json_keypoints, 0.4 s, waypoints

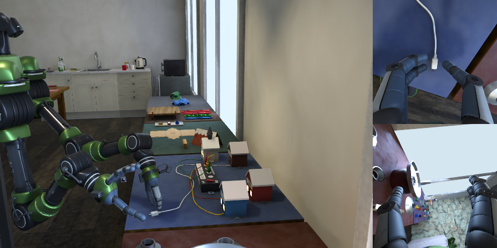R 456 -595 222, 70 -70 12, -8 8 99, 126, tips 0 -75 146, 12 74 147, -12 74 147. L 553 -327 47, 15 2 -99, 14 -99 0, 29, tips 0 24 146, 12 -22 147, -12 -22 147. Camera 369 -1472 622, 25 94 -23, 96 -26 -2
{"right": {"points": [371.2, -511.1, 207.7, 461.7, -601.2, 149.1, 449.4, -589.3, 294.2], "thumb": [0.0, -74.9, 145.6], "index": [11.5, 73.7, 146.7], "middle": [-11.5, 73.7, 146.7]}, "left": {"points": [534.4, -330.3, 165.2, 556.1, -351.5, 46.5, 549.4, -303.3, 46.7], "thumb": [0.0, 23.5, 145.7], "index": [11.5, -22.3, 146.8], "middle": [-11.5, -22.1, 146.9]}}

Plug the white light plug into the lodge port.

{"right": {"points": [371.3, -511.1, 207.5, 461.8, -601.3, 149.1, 449.4, -589.3, 294.1], "index": [11.5, 73.6, 146.8], "middle": [-11.5, 73.6, 146.8]}, "left": {"points": [541.9, -329.4, 152.9, 554.3, -352.7, 33.3, 547.7, -304.5, 33.1], "thumb": [0.0, 23.7, 145.7], "index": [11.5, -22.4, 146.8], "middle": [-11.5, -22.2, 146.8]}}
